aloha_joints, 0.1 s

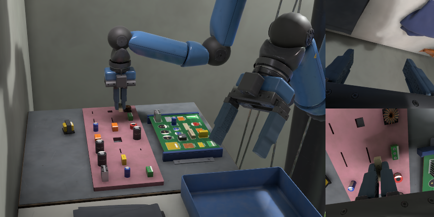R joints 20 5 102 0 -106 -88, 441 -345 72, 0 0 -100, -93 37 0, 11. L joints 17 20 118 0 -94 -17, 607 379 315, 65 20 -73, -7 98 20, 94. Torso joints 735. Base. Camera 1129 908 700, -52 -75 -41, -83 55 3
[0.303, 0.344, 2.053, 0.003, -1.648, -0.304, 1.00, 0.344, 0.084, 1.774, -0.001, -1.855, -1.536, 0.12, 0.735, 0.000, 0.000, 0.000]

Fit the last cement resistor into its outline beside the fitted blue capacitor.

[0.303, 0.343, 2.054, 0.003, -1.648, -0.304, 1.00, 0.273, -0.031, 1.949, 0.001, -1.919, -1.465, 0.09, 0.735, 0.000, 0.000, 0.000]
